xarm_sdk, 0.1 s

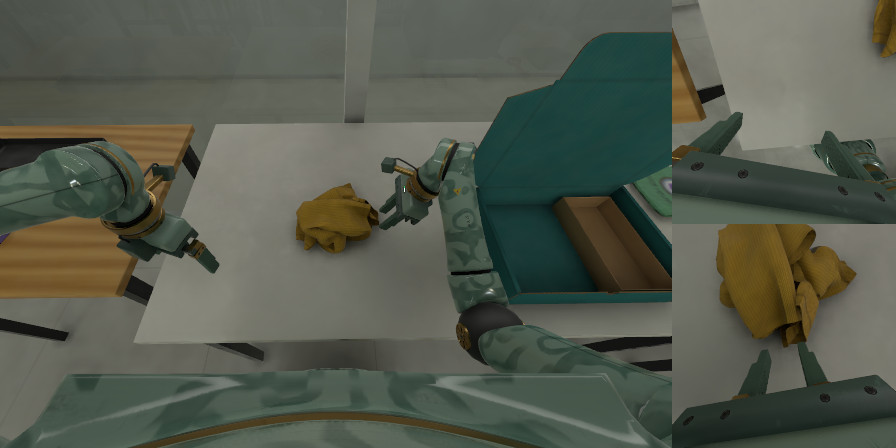R 488 -121 45, 4 42 -91, 100 -9 0, 38. L 341 281 133, 0 0 -100, -32 -95 0, 110. Base. Head 0 57. Camera 134 0 565, 54 0 -84, 0 -100 0
right.set_servo_cartesian([488.0, -120.9, 45.0, 179.8, -25.0, 84.8])
right.set_gripper_position(294)
left.set_servo_cartesian([340.7, 280.7, 133.1, 179.9, -0.2, -18.5])
left.set_gripper_position(850)
base.move(0.0, 0.0, 0.0)
head.move(0.0, 57.3)

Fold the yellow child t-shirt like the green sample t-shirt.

right.set_servo_cartesian([489.4, -112.7, 34.6, 179.7, -24.5, 84.8])
left.set_servo_cartesian([340.5, 281.0, 132.8, 179.9, -0.1, -18.5])
base.move(0.0, -0.1, 0.0)
